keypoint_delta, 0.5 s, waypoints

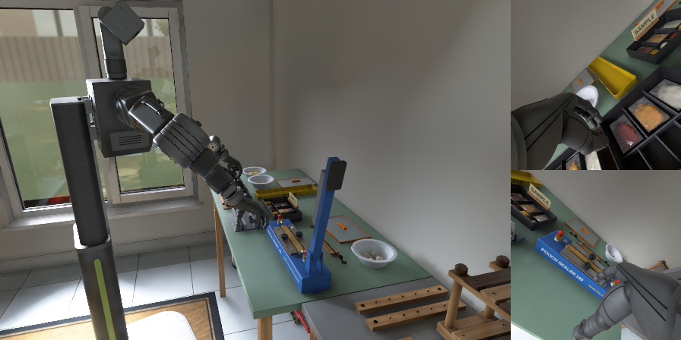R -23 510 942, 0 100 0, 98 0 17, 74, tips 13 -4 105, 20 83 106, 6 83 105, -9 34 55, -18 33 50. L -117 559 1569, 0 100 1, -97 0 -25, 20, tips 13 -23 105, 20 -56 105, 5 -55 105, -8 -33 56, -18 -33 50. Base. Camera 652, -1 32 95, 100 2 0

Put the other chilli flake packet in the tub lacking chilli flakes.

R500500499505500502496500500t500500500i500500500m500500500r500500499l500500500 L562497304495500498504500500t500501500i500499500m500500500r500500500l500500500 B500500500
